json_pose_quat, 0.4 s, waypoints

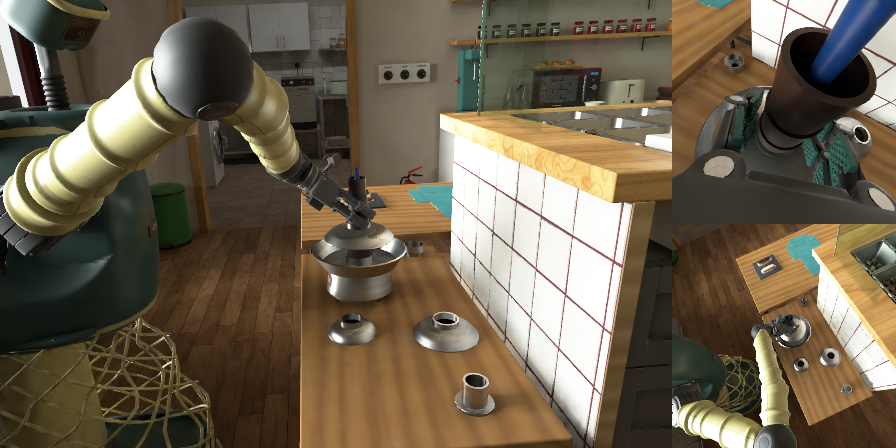R 695 -23 201, 75 15 -65, 20 -98 0, 59. Camera 551 -1090 541, 7 94 -32, 99 -9 -4
{"arm": {"position": [0.695, -0.023, 0.201], "rotation": [0.040, -0.903, -0.090, -0.419], "gripper": 0.059}}

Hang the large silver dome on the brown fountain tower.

{"arm": {"position": [0.695, -0.023, 0.198], "rotation": [0.040, -0.903, -0.089, -0.419], "gripper": 0.048}}
